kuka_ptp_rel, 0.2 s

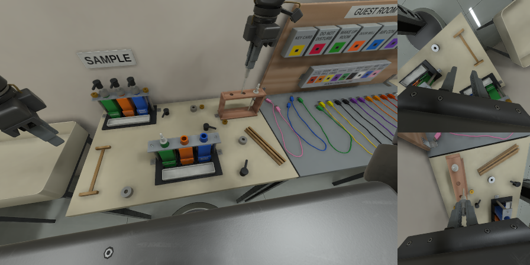R joints 136 21 -131 84 -74 44 51, 565 -262 1076, 0 0 -100, -100 -6 0, 11. L joints 149 49 -121 135 -76 36 121, 364 326 1037, 0 0 -100, 76 65 0, 33. Torso joints 629. Base. Camera 122 -11 1315, 58 -9 -81, -15 -99 0

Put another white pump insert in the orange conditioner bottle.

R: PTP_REL {A1 1.07, A2 -0.46, A3 5.40, A4 6.98, A5 0.75, A6 -0.83, A7 9.40}
R: GRIP(8.1)
L: PTP_REL {A1 -0.12, A2 -0.13, A3 0.00, A4 -0.09, A5 0.05, A6 -0.05, A7 0.03}
